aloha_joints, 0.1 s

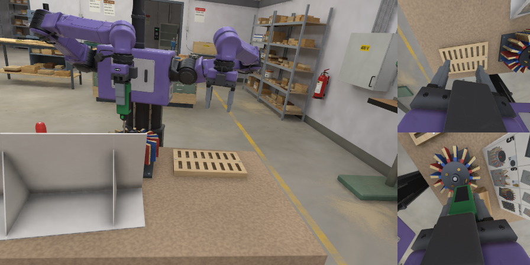R joints 119 8 80 87 -28 -105 18, 436 60 277, 1 1 -100, 100 0 1, 46. L joints 154 73 42 106 -27 -124 61, 437 392 292, 0 0 -100, -17 -99 0, 63. Torso joints 782. Base. Camera 1295 350 515, -93 -2 -36, -6 99 10
[2.693, 1.275, 0.738, 1.850, -0.475, -2.173, 1.065, 0.67, 2.085, 0.143, 1.403, 1.510, -0.482, -1.835, 0.321, 0.49, 0.782, 0.000, 0.000, 0.000]

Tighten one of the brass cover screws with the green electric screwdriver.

[2.686, 1.269, 0.740, 1.842, -0.476, -2.168, 1.058, 0.67, 2.068, 0.137, 1.400, 1.508, -0.496, -1.836, 0.297, 0.39, 0.781, 0.000, 0.000, 0.000]
